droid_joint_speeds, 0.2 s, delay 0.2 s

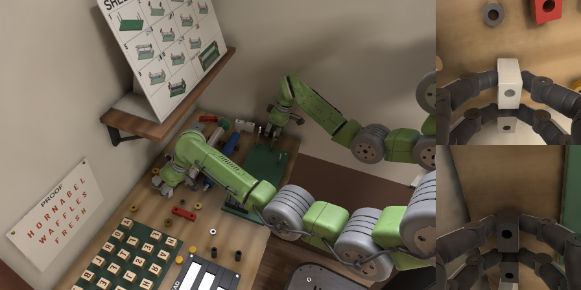R joints 15 -20 67 61 134 122 32, 493 -327 858, 14 -11 -98, 1 99 -11, 14, tips 18 -15 146, 18 15 146, -18 15 146, -18 -14 146. L joints -11 22 36 40 145 91 64, 706 108 865, 40 6 -91, 15 98 13, 14, tips 18 15 145, 18 -15 145, -18 -15 146, -18 14 145. Torso joints 710. Base. Camera 277 571 1678, 32 -63 -71, -88 -48 2

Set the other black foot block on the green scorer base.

[0.00, -0.01, 0.01, 0.01, 0.00, 0.00, 0.00, 1.00, 0.000, 0.000, 0.000, 0.000, 0.000, 0.000, 0.000, 0.000, 0.000, 0.000, 0.000, 0.000, 0.00, -0.02, 0.02, 0.01, -0.01, 0.01, 0.00, 1.00, 0.000, 0.000, 0.000, 0.000, 0.000, 0.000, 0.000, 0.000, 0.000, 0.000, 0.000, 0.000, 0.000, 0.000, 0.000, 0.00]
